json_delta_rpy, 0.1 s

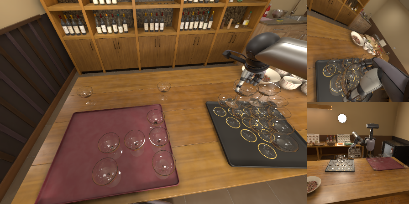R 563 -309 1195, 0 0 -100, 62 -78 0, 81, tips 7 -8 103, 18 86 104, 3 89 102, -11 86 101. Base. Camera 131 8 1499, 68 9 -72, 13 -99 0

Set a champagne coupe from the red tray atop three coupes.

{"arm": {"position": {"x": -2.2, "y": -23.1, "z": 1.1}, "rotation": {"roll": 0.2, "pitch": 0.0, "yaw": -3.9}, "grip": 0.84}}
